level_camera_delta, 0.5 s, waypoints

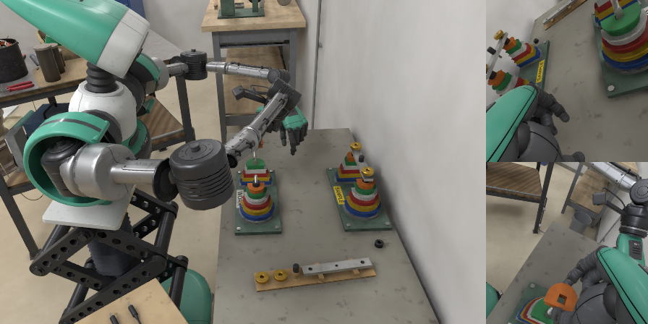R 10 552 919, -27 96 1, 1 -1 100, 15, tips 15 26 124, 15 67 125, 7 45 63, -10 43 56, -22 42 51. L 113 657 1050, -1 100 -1, -36 1 93, 28, tips 15 -17 124, 15 -77 126, 6 -43 74, -10 -40 66, -22 -39 59. Base. Camera 1531, -3 56 83, 100 5 0

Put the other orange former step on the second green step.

R499508496490499504485t501505499i501496499m500500501r500500501l501499502 L500500500t500500500i500500500m500500500r500500500l500500499 B500500500
